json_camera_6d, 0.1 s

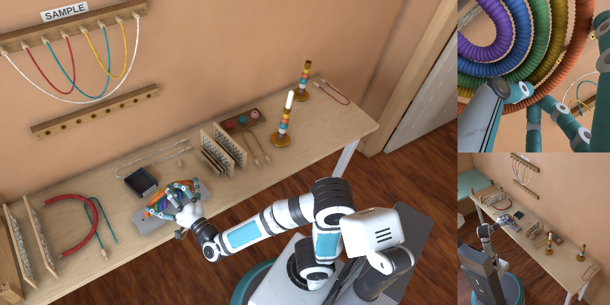R -191 123 1207, -62 -68 39, 9 -56 -82, 11, tips 0 -14 146, 95 -31 142, 8 11 146, -8 11 145, -96 -31 142. Base. Camera 1178, 4 -62 -78
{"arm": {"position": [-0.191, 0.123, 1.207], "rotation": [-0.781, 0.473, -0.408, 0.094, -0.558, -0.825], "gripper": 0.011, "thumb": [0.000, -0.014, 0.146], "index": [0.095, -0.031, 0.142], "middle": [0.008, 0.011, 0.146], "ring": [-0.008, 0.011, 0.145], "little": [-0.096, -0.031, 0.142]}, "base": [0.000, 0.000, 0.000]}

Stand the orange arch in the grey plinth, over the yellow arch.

{"arm": {"position": [-0.191, 0.124, 1.210], "rotation": [-0.781, 0.473, -0.408, 0.094, -0.557, -0.825], "gripper": 0.000, "thumb": [0.000, -0.010, 0.144], "index": [0.095, -0.031, 0.142], "middle": [0.006, 0.008, 0.144], "ring": [-0.007, 0.009, 0.145], "little": [-0.095, -0.031, 0.142]}, "base": [0.000, 0.000, 0.000]}
